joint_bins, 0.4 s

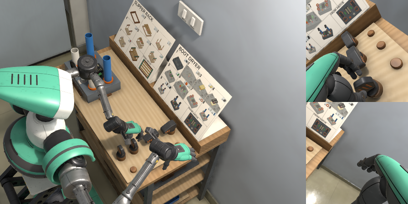R joints 57 105 -21 115 100 -74 20, 431 -412 1104, 0 0 -100, 100 0 0, 96, tips 15 -12 123, 21 106 124, 4 106 125, -13 107 122, -28 104 102. L joints 100 7 -99 110 51 -91 105, 415 -110 868, 0 0 -100, -100 0 0, 32, tips 15 -22 125, 23 -69 125, 6 -69 125, -10 -40 66, -22 -39 59. Torso joints 202. Base. Camera -104 -943 2378, 38 51 -77, 84 -54 5

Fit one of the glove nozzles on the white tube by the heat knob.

128 128 128 128 128 128 128 255 128 128 128 128 128 128 128 128 128 128 128 128 128 128 128 125 127 125 126 124 130 129 46 128 123 128 128 133 128 128 134 128 128 128 128 128 128 128 128 128 128 128
